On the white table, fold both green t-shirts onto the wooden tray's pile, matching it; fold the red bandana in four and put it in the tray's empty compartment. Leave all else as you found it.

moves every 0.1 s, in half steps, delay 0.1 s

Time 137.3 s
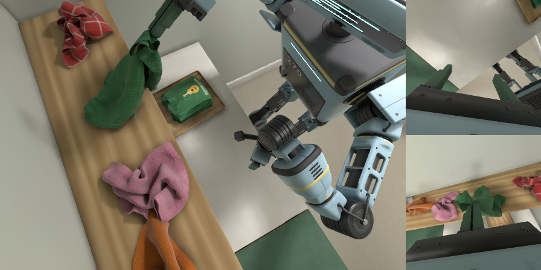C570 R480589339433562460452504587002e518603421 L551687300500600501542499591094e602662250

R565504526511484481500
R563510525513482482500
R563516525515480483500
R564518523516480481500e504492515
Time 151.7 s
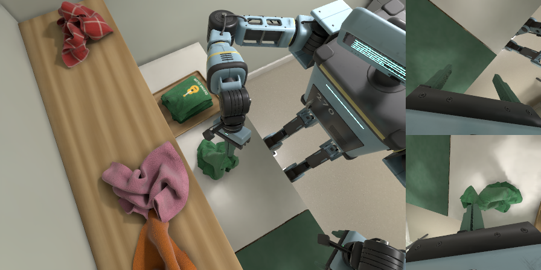C570 R527685299503592461428529563002e520647396 L597686226500600500564500577094e667651201

R521554455496500498500e501520461 L511500476500506500500
R521554455496500498500 L511500476500506500500
R522552453496500498500 L510500478500504500500
R523554451497500496500 L509500480500504500500
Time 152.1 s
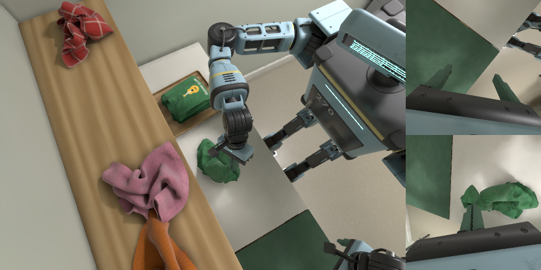C570 R531696290505591460428531562002e520652388 L599686221500600500566500575094e672652201

R523554451 L510500478500504500500
R523552451496500498500 L509500480500504500500
R522552453 L509500482500506500500
R521554455496500498500 L509500482
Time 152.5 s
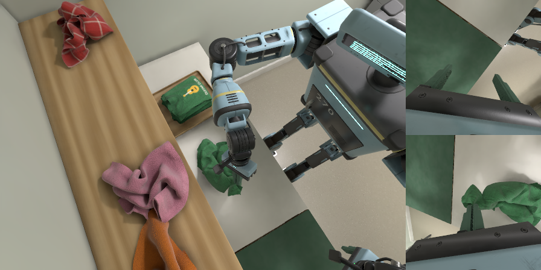C570 R537709279507591458428534561002e522659378 L602687216500600501569500572094e675652202

R521554455 L509500482500504500500
R522554453496500498500 L508500484500504500500
R522552453496500498500 L508500484500504500500
R521554455 L507500486500504500500
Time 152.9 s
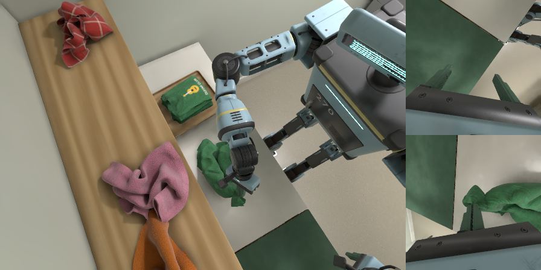C570 R541720268508590456428536560002e526666369 L604686212500600501571499570094e677652202

R521552455497500496500 L507500486500504500500
R521552455 L507500486
R521554455496500498500 L507500486498504499500
R524554454496500498500 L506500487
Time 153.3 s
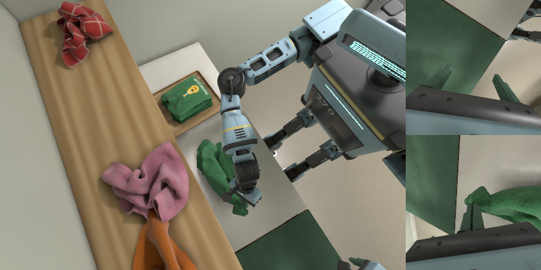C570 R546732259510589455429538559002e531673359 L605686209500600501573499568094e679652203

R524552454496500498500 L506500487499504502500
R522552453496500498500 L506500487
R522554453496500498500 L506500487500504500500
R521552455496500498500 L505500489
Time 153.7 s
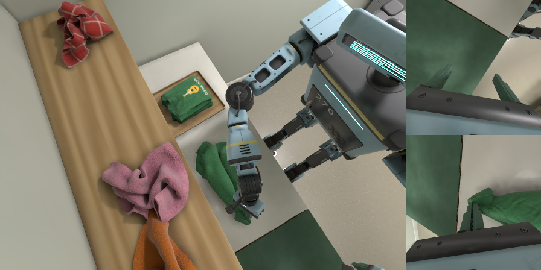C570 R550742250511588454429540558002e540680350 L606686207500600500575500566094e681652203

R517540464 L503500493500504500500
R512526475498500499500 L503500495
R506512487
R502504496
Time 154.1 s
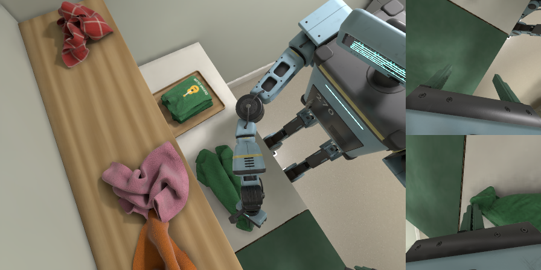C570 R554752241513587452430542557002e549685342 L607687204500600500577500564094e682652203

hold
hold
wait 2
R500500500500500500540
R500500500500500500540
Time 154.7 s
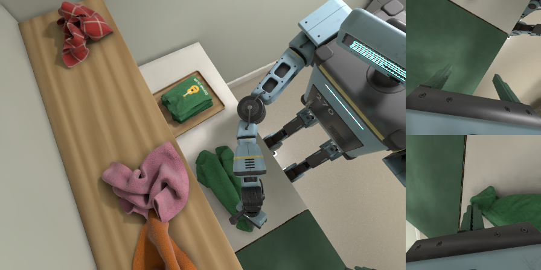C570 R555753240513587452430542557002e550685341 L607687204500600500577500564094e682652203

R500500500500500500540
hold
hold
hold
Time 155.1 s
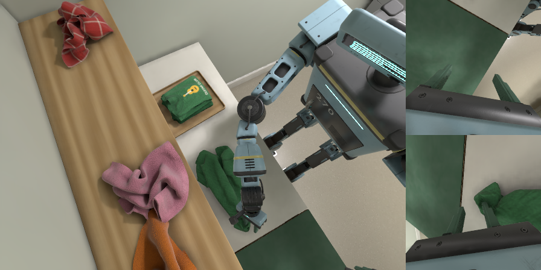C570 R555753240513587452430542557044e550685341 L607687204500600500577500564094e682652203

hold
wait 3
R501478503500498500500 L496500503500500500460
R501452503501496503500 L494500504500500500460
R499428506503494504500 L489500508500500500461
